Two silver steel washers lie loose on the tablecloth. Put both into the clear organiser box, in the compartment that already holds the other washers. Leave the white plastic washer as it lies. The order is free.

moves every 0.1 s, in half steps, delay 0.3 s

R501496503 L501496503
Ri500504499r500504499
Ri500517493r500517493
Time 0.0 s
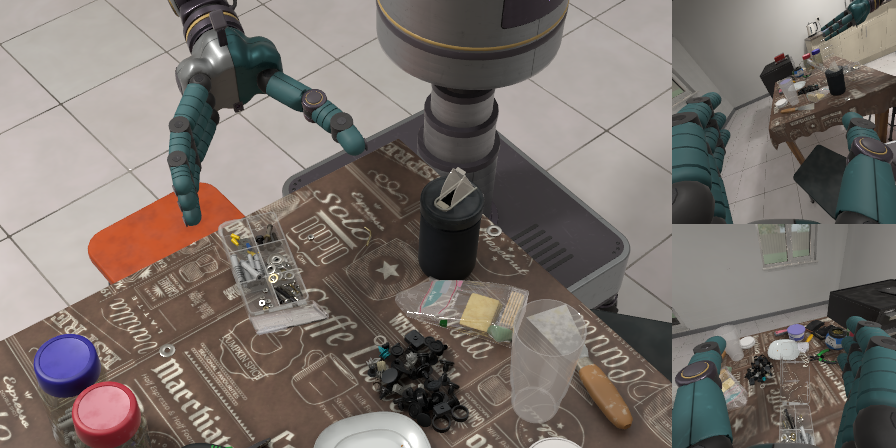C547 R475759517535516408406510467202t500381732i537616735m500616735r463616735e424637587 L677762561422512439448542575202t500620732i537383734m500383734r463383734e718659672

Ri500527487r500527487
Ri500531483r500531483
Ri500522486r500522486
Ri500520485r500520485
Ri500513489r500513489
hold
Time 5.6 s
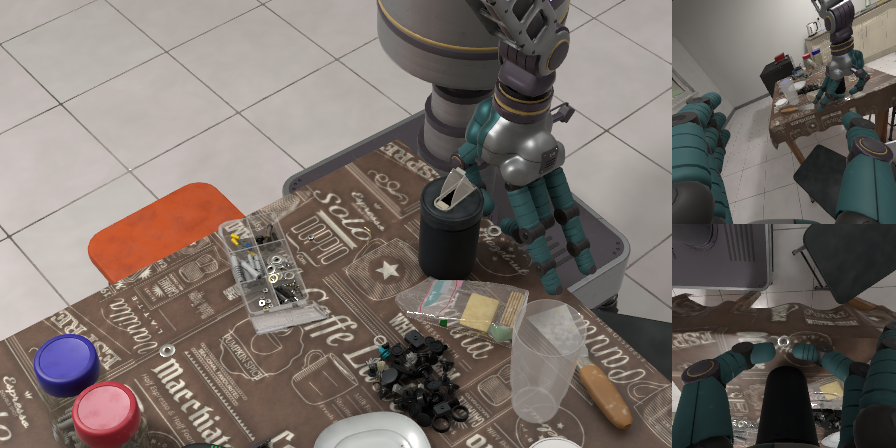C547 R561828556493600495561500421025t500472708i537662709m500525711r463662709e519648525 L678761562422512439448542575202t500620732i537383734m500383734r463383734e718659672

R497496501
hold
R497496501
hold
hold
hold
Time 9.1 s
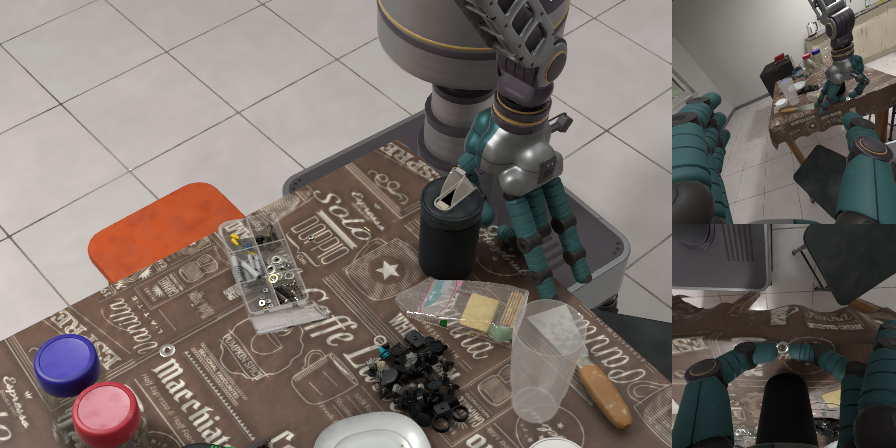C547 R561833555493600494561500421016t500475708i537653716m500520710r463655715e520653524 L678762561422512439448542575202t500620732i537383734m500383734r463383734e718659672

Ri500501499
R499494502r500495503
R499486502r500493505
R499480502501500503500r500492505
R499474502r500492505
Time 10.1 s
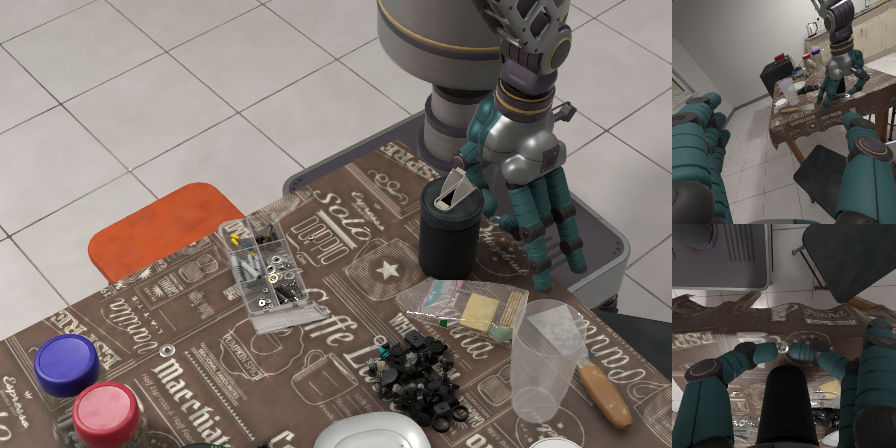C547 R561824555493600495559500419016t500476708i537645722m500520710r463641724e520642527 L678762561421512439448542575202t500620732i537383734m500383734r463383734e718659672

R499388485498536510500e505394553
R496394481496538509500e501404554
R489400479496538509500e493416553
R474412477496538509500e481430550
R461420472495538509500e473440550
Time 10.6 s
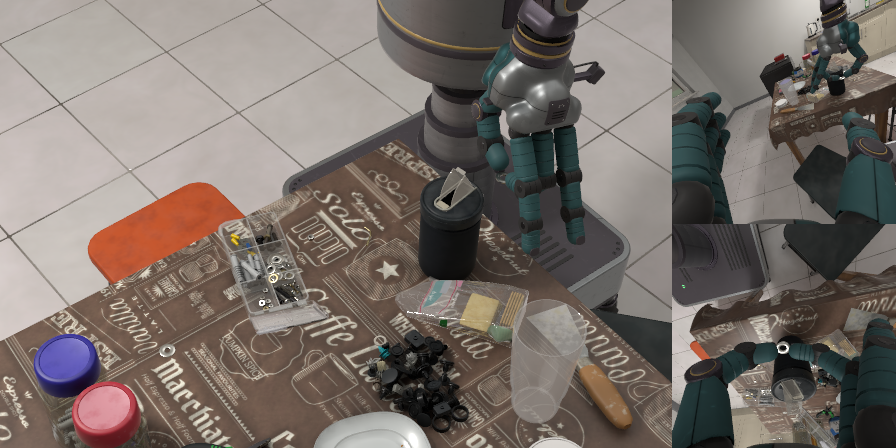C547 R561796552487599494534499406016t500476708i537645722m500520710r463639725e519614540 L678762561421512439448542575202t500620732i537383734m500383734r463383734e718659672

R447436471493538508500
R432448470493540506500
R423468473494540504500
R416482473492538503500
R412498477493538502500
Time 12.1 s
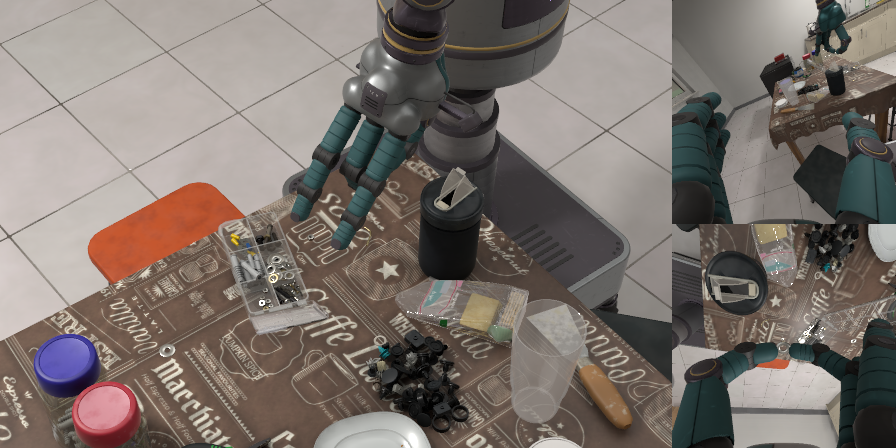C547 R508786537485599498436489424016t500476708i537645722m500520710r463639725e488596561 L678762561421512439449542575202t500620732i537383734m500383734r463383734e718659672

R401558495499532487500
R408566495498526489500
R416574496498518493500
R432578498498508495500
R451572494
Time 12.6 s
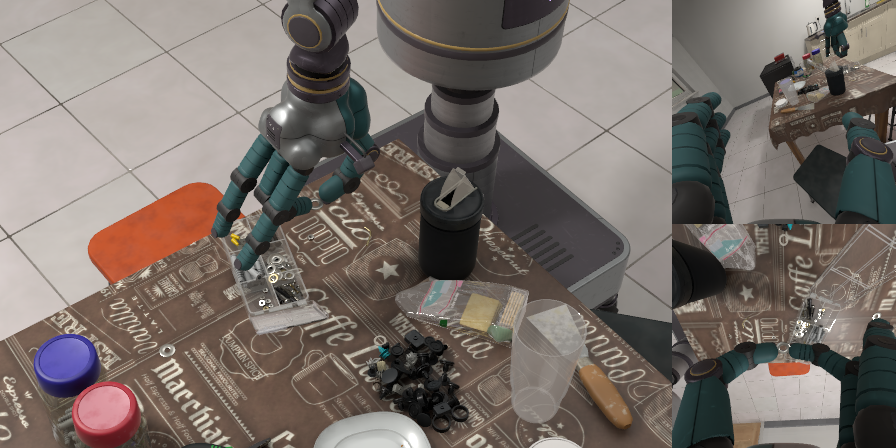C547 R485801536497600501416498446016t500476708i537645722m500520710r463639725e471607559 L677761561422512439449542575202t500620732i537383734m500383734r463383734e718659672

R472558496
R487542495
R496518494
hold
R501492498
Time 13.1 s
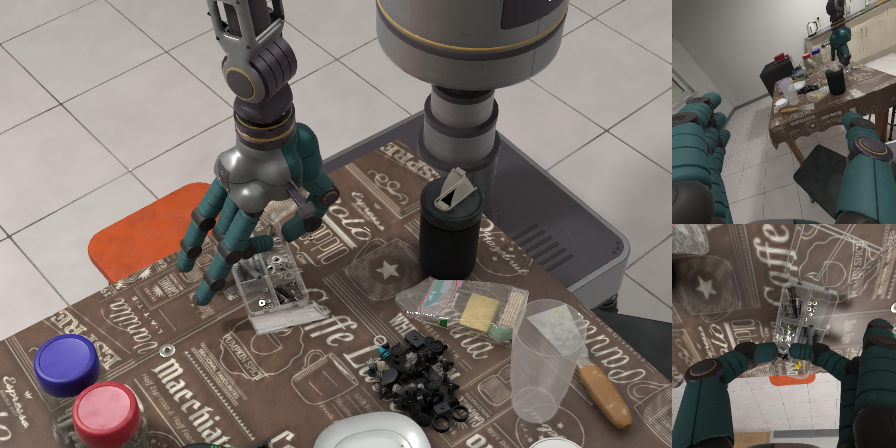C547 R474820536501600501414501449016t500476708i537645722m500520710r463639725e465623551 L677762561422513439449542575202t500620732i537383734m500383734r463383734e718659672

hold
hold
R500506500
R500512500
R501512503
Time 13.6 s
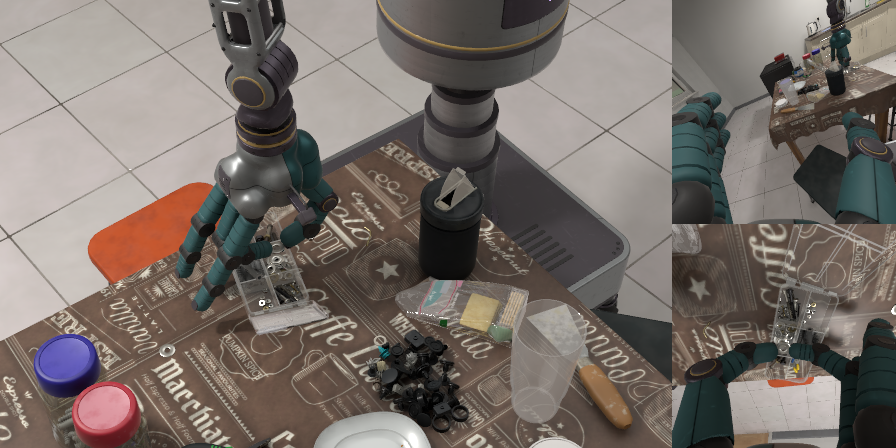C547 R473821535500600500414500449016t500476708i537645722m500520710r463639725e465624551 L677762561422512439448542575202t500620732i537383734m500383734r463383734e718659672

R501506503t500502499i500504497m500498500
R499502502t500501500i500501499m500499500
R499502502t500499500i500501500m500501500
Rt500498500
Rt500497500m500502500
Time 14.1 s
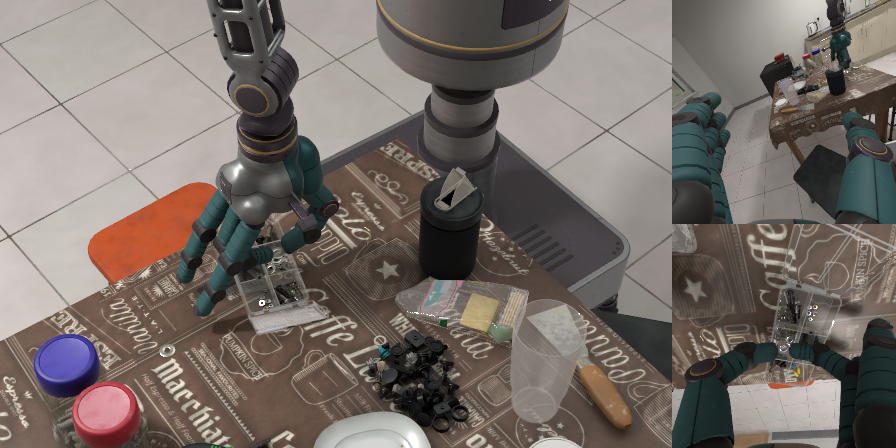C547 R474824535499600500414500449016t500476708i537644723m500520711r463639725e464627550 L677762561422512439449542575202t500620732i537383734m500383734r463383734e718659672

Rt500497500i500511492m500505500r500510493
Ri500509494r500517488
Ri500515488r500518487
Ri500509493r500513490
Ri500511491r500509493
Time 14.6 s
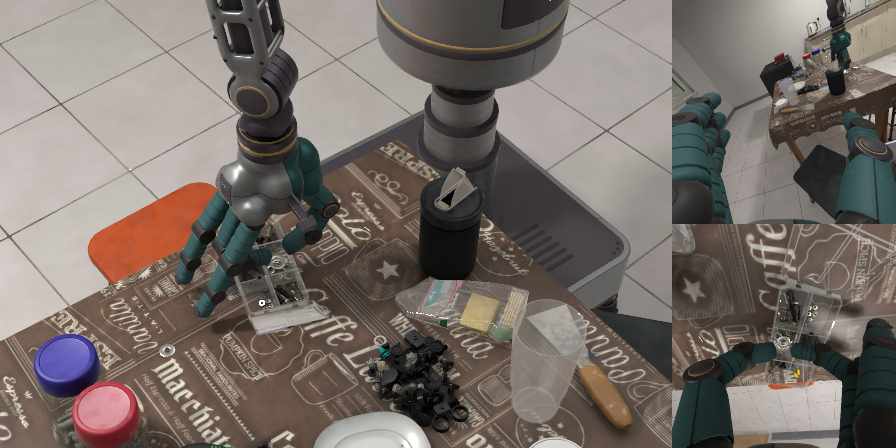C547 R473824535499600500414500449023t500473708i537648720m500524711r463648719e463628550 L677762561422512439449542575202t500620732i537383734m500383734r463383734e718659672

R502496505i500508493
Ri500506495
Rr500501499
hold
hold
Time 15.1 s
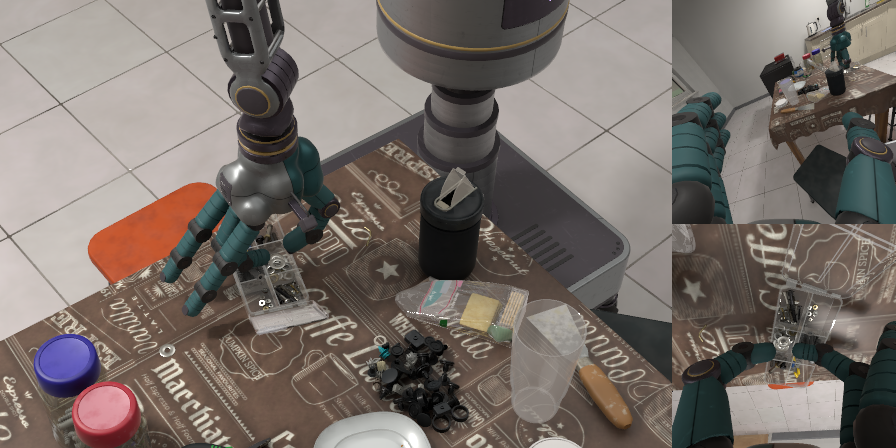C547 R474824535499600500414499449025t500472708i537661709m500525711r463663707e463628550 L677762561422512439449542575202t500620732i537383734m500383734r463383734e718659672

R494486498501502498500
R485476490499504497500e513482501
R474472473498508499500
R462482471500512500500
R451486456500516500500
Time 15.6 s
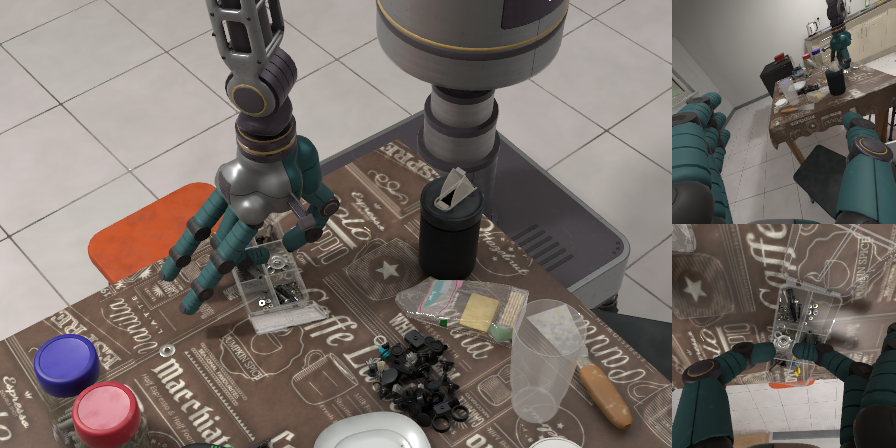C547 R472822533500600500414500450025t500472708i537664707m500525711r463664707e465625550 L677762561422512439448542575202t500620732i537383734m500383734r463383734e718659672

R437492442498524499500 L499496502
R428494430498530499500
R424498429499534497500
R424498429498536499500
R424498430496536500500e474538505
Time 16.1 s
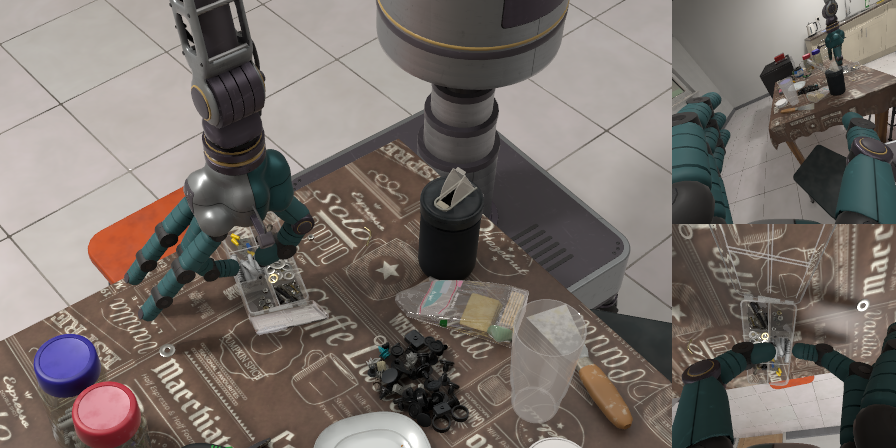C547 R460819521500600501406500466025t500472708i537664707m500525711r463664707e449629560 L677761561421512439449542575202t500620732i537383734m500383734r463383734e718659672

R426500429496534500500e484538496
R426508431496532500500e483548494
R435522439495528502500e485556488
R451540456497522503500
R471546474496514505500
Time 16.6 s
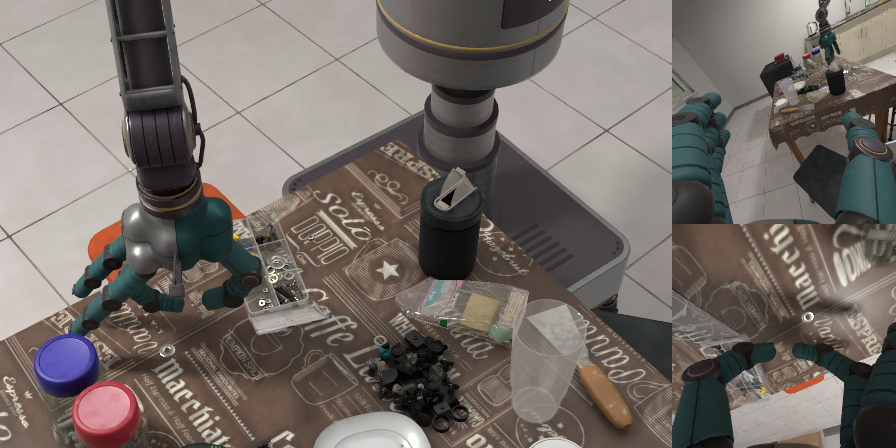C547 R441820503502600502400502497025t500472708i537664707m500525711r463664707e440640563 L677761561422512439449542575202t500620732i537383734m500383734r463383734e718659672

R485542488
R496526499
hold
hold
R501494503497500501500
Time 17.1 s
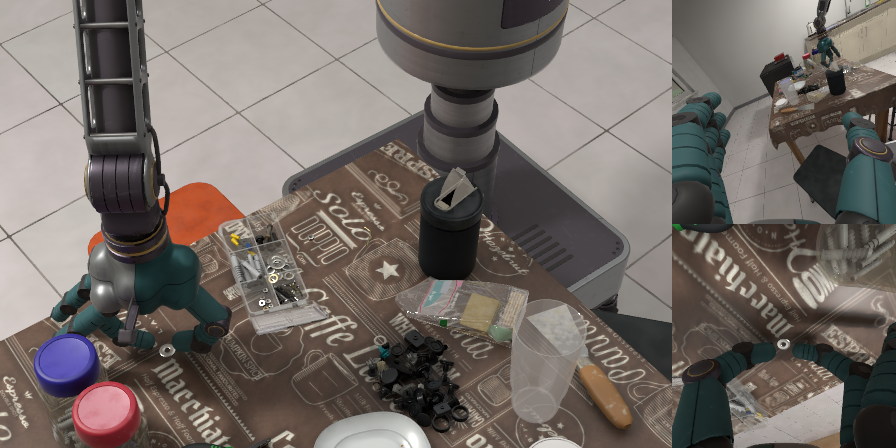C547 R434830495501600501400501508025t500472708i537664707m500526711r463664707e438653560 L677761561422512439449542575202t500620732i537383734m500383734r463383734e718659672

hold
hold
R501498503
R502500505
R502502507
R501504509
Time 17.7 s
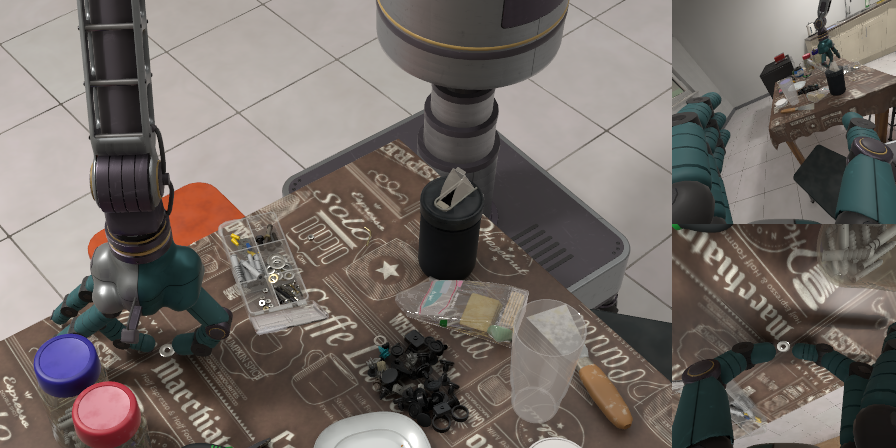C547 R434830495500600500400500508025t500472708i537664707m500526711r463664707e438652560 L677761561422512439448542575202t500620732i537383734m500383734r463383734e718659672

R501504509499498502500
R502506507
R501504503
R499504502
R499504502
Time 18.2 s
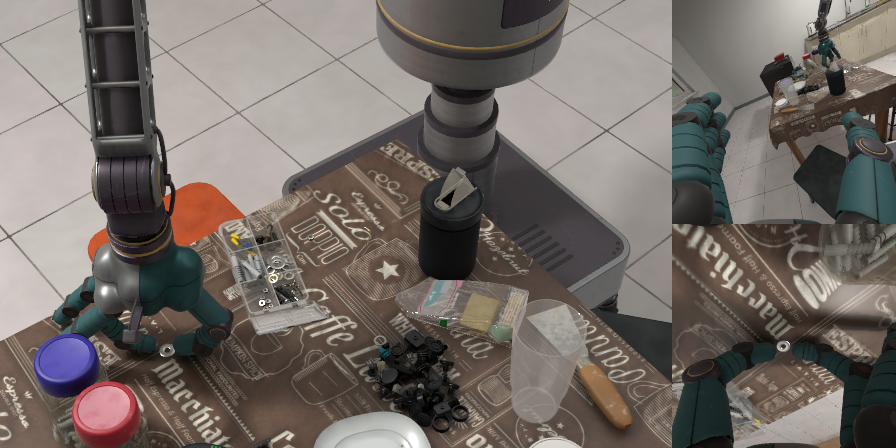C547 R434832497500600500400500507025t500472708i537664707m500526711r463664707e438653560 L677761561422512439449542575202t500620732i537383734m500383734r463383734e718659672

R501496503
hold
hold
hold
hold
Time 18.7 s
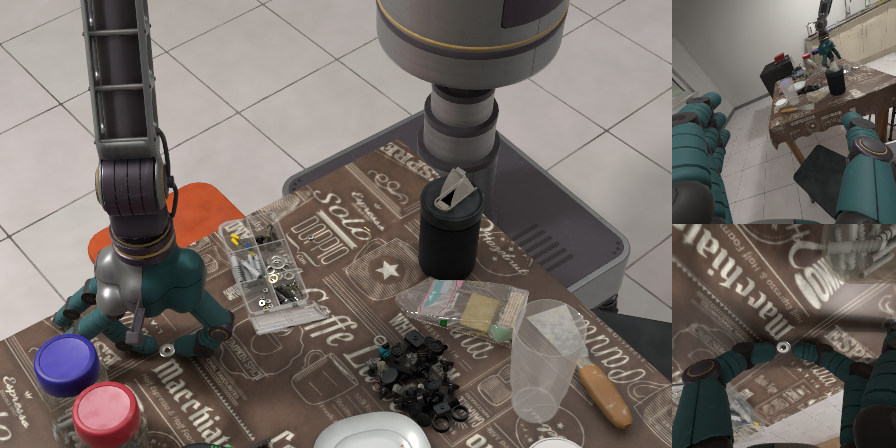C547 R434833497500600500400500507025t500472708i537664707m500525710r463664707e438654559 L677761561422512439449542575202t500620732i537383734m500383734r463383734e718659672

hold
Rt500502500m500498500
Rt500505500m500495500
hold
Rt500504500m500495500
Rt500503500m500495500
Rt500498500m500499500
Rt500500499i500498501m500498498r500497503
Ri500494506m500497498r500490508
Rt500502499i500490508m500496499r500490508
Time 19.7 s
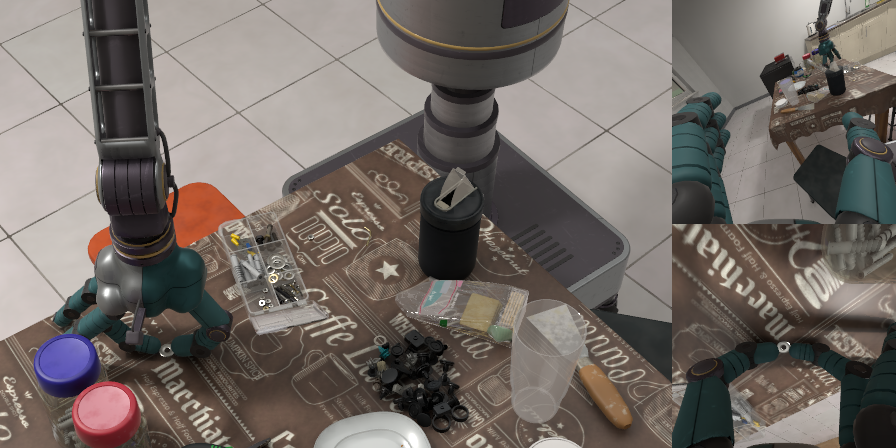C547 R434833497500600500400500507015t500477708i537664707m500520711r463664707e438654559 L677761561422512439449542575202t500620732i537383734m500383734r463383734e718659672

Ri500490508r500490508
Ri500490508r500490508
R501498503501500498500i500490507r500490507
Ri500490507r500490507
Ri500491506r500490507
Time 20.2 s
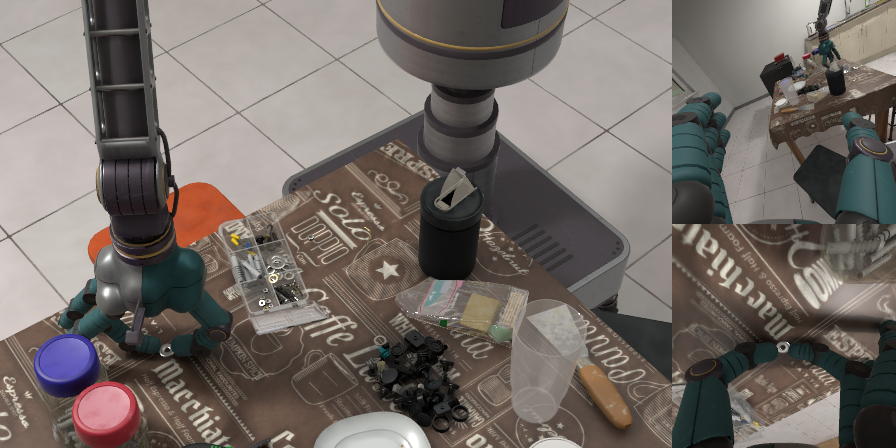C547 R434833497499600500400499507015t500476708i537654715m500519711r463655715e439653559 L677761561422512439449542575202t500620732i537383734m500383734r463383734e718659672

R506496502i500490507r500489507
R507486503498500493500
R509470505499500491500
R510450512i500495503r500493504
R521436525500498494500
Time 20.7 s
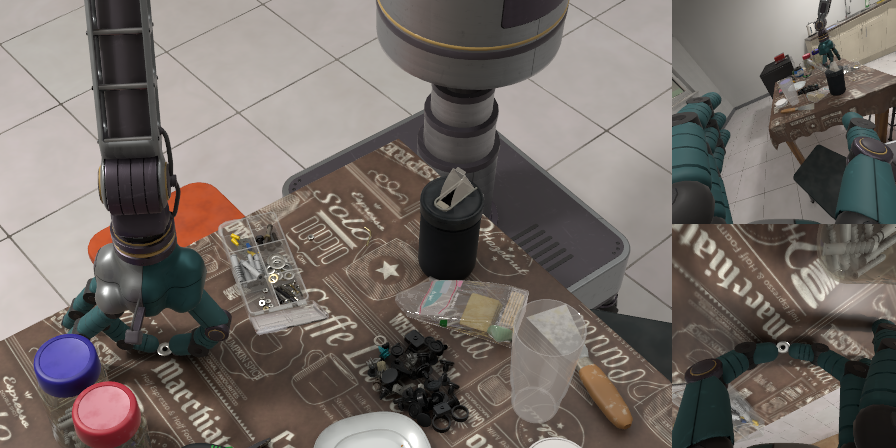C547 R433832497498600500400498508015t500476708i537646721m500519711r463645721e439652559 L677761561422512439449542575202t500620732i537383734m500383734r463383734e718659672

R541432543500496496500i500498501m500496498
R562448562501496498500
R575470573501496498500
R581490580503494499500e540452485
R580498582503494497500e545462477
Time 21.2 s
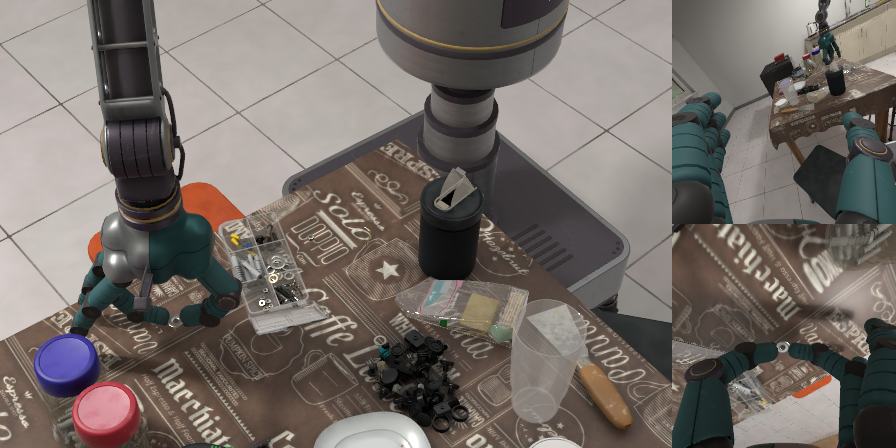C547 R441819504501600499400501505015t500476708i537640725m500519711r463639725e440637564 L677761561421512439449542575202t500620732i537383734m500383734r463383734e718659672

R583496581503494497500e552466470
R580496582504494500500e560468465
R574498575e564476462
R559500559e562488461
R547502546504498500500e562494459
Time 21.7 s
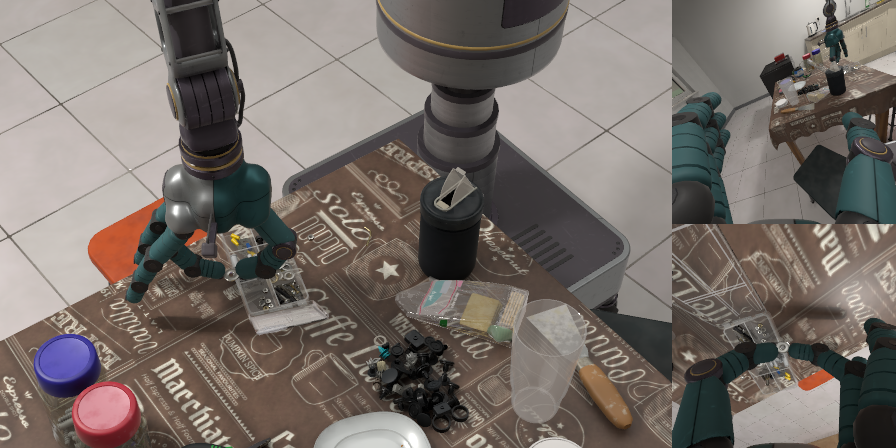C547 R461818524501600498400501501015t500476708i537640725m500519711r463638725e454625558 L677761561422512439449542575202t500620732i537383734m500383734r463383734e718659672

R537508538e566502455
R530514533
R519514522
hold
hold
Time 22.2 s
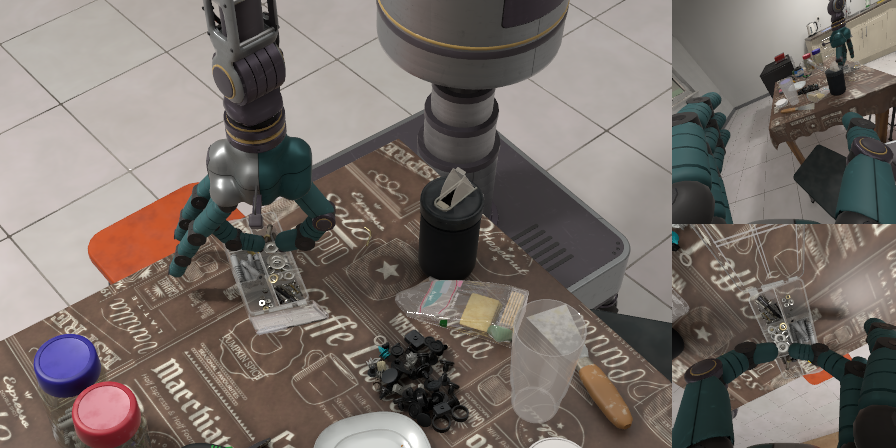C547 R473820535502600499400502499015t500476708i537640725m500519711r463638725e473622547 L677761561422512439448542575202t500620732i537383734m500383734r463383734e718659672

R499496504
hold
hold
R500504500499498502500
R499512497
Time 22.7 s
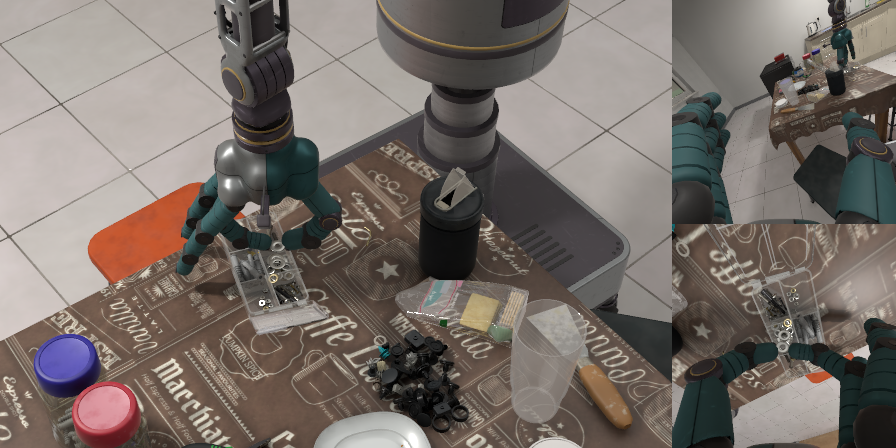C547 R474821537502600500400502499015t500476708i537640725m500519711r463638725e477623545 L677761561422512439448542575202t500620732i537383734m500383734r463383734e718659672

R499512497
R498506499499500502500i500499500m500497498
R497502501t500501500m500499499
R502502501t500499500i500501500m500501500
hold
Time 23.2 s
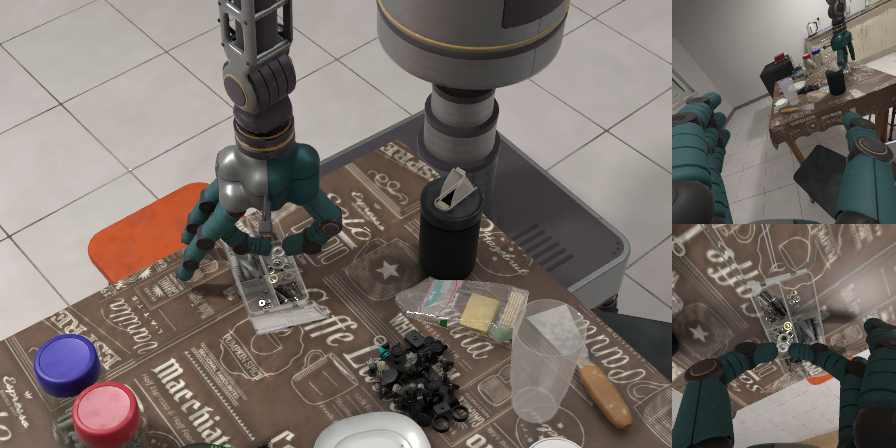C547 R473823536501600500400501499015t500476708i537639725m500519711r463638725e480626542 L677761561421512439449542575202t500620732i537383734m500383734r463383734e718659672

Rt500497500m500502500
Rt500496500i500509494m500506500r500511494
Rt500497500i500516488r500517489
Ri500517488r500518487
R501490503i500514489m500501500r500513489
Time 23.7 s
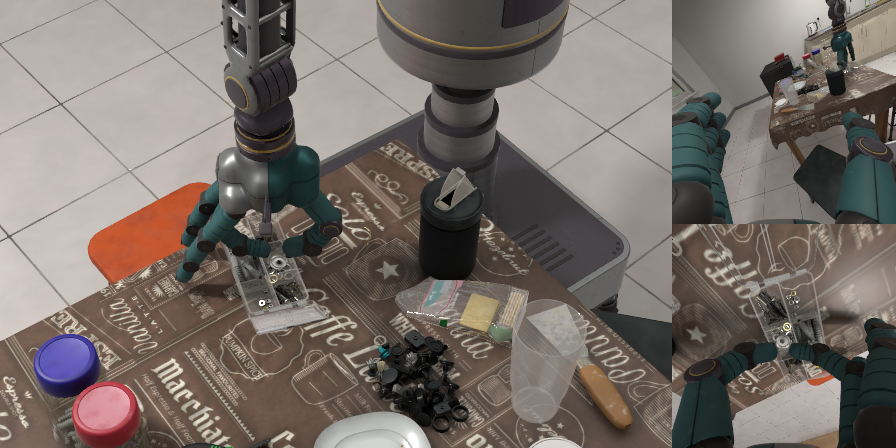C547 R473824536500600500400500498020t500474708i537642724m500522711r463642723e483627540 L677761561422512439449542575202t500620732i537383734m500383734r463383734e718659672

R499476502i500508493r500509493
R499458502496502499500t500496500i500505496m500504500r500505495
R498440506491502495500t500490500m500510500
R498434510483500489500t500487505m500514507r500500499
R496434511477498483500t500487511i500500499m500513512r500506494
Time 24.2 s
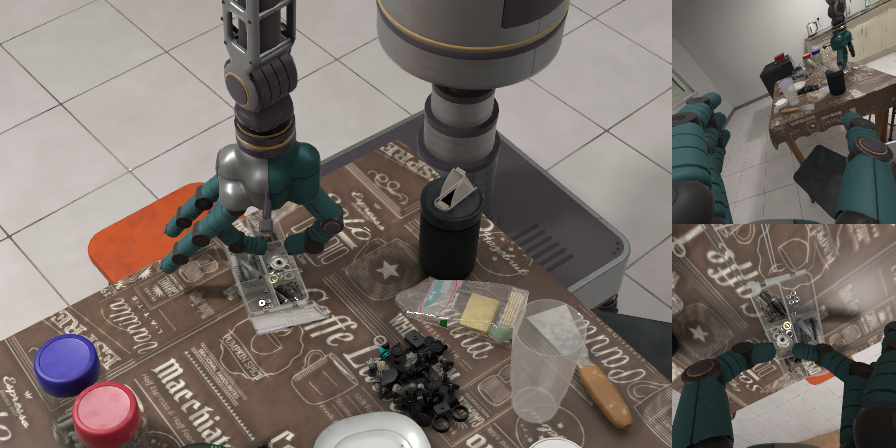C547 R473820536500600499400500499026t500471708i537662708m500526711r463664707e482623543 L677761561421512439449542575202t500620732i537383734m500383734r463383734e718659672

R495442513472500479500t500492510r500507494
R491446514470500478500i500501499
R490450515468500477500t500498503r500506494
R492452514469500475500t500496503r500502498
R491450514469502475500t500499500r500502498
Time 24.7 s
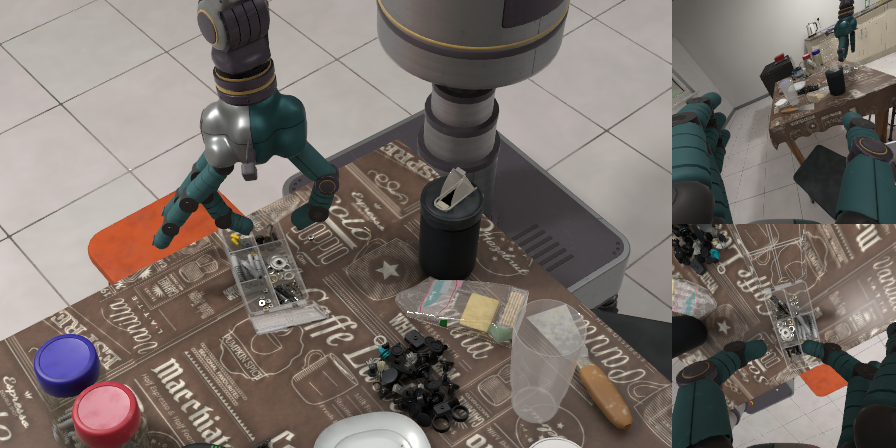C547 R473805537513597479401513497058t500456719i537664706m500543723r463662709e476611553 L677761561421512439449542575202t500620732i537383734m500383734r463383734e718659672

R490446515469502475500t500502497r500505495
R489444517472500479500t500502498r500505496
R488448519477500483500
R492460516483500487500r500502498
R496478509
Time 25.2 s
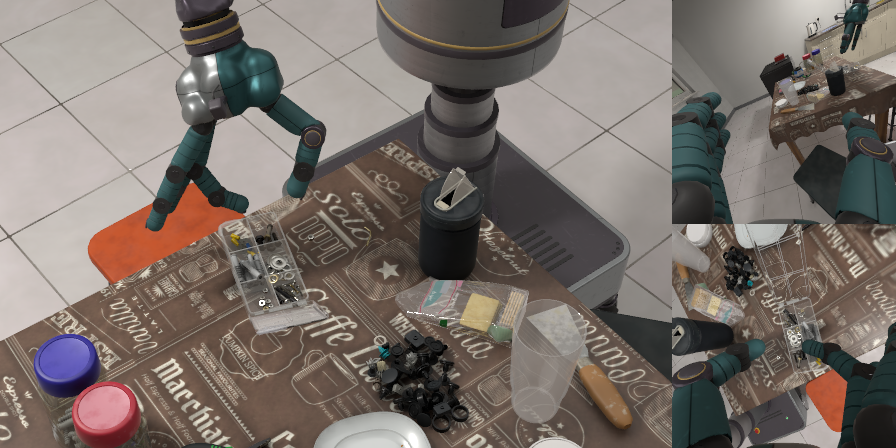C547 R471792539530584456405529491059t500455720i537664706m500543723r463662708e462610563 L677761561421512439449542575202t500620732i537383734m500383734r463383734e718659672

hold
hold
R499498502499500497500
hold
R499496504
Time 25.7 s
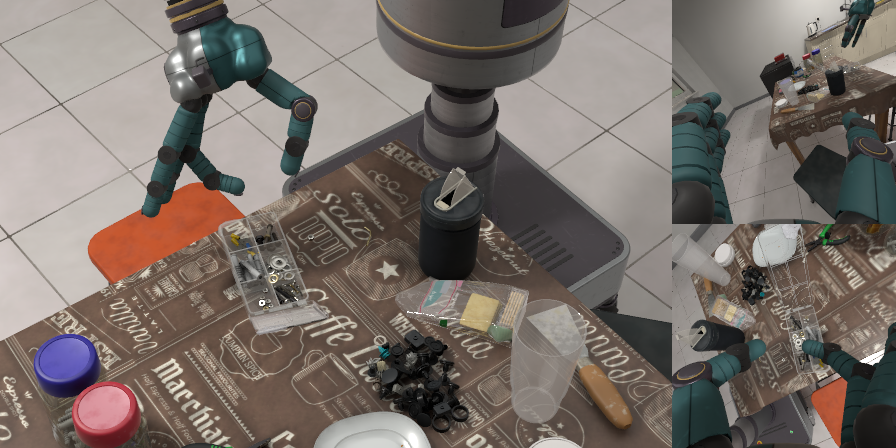C547 R470787540534579450406534489059t500455720i537664706m500543723r463664706e458610566 L677762561421512439449542575202t500620732i537383734m500383734r463383734e718659672

hold
hold
hold
hold
hold
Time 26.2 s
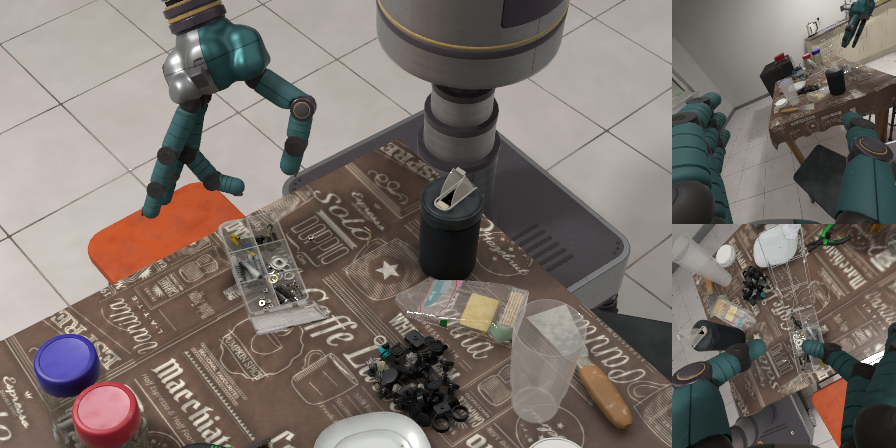C547 R470787540535579449407534489059t500455720i537664706m500543723r463664706e458610566 L677761561422512439448542575202t500620732i537383734m500383734r463383734e718659672

hold
hold
hold
hold
hold
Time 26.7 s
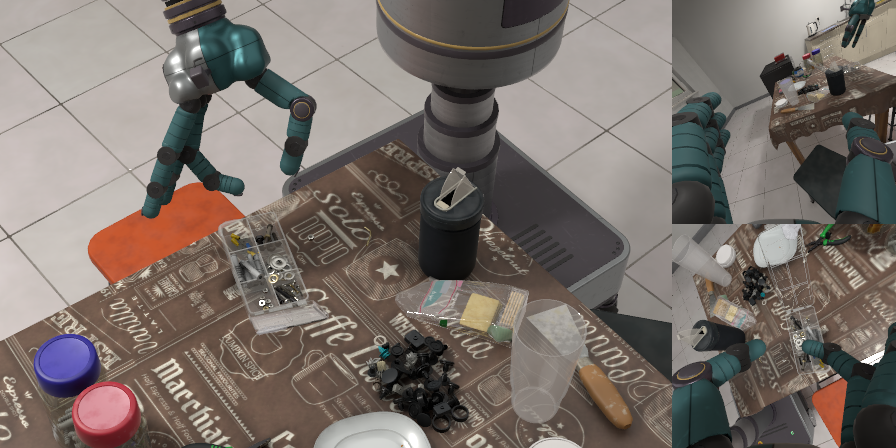C547 R470787540535579449407534489059t500455720i537664706m500543723r463664706e458610566 L677761561422512439448542575202t500620732i537383734m500383734r463383734e718659672

done
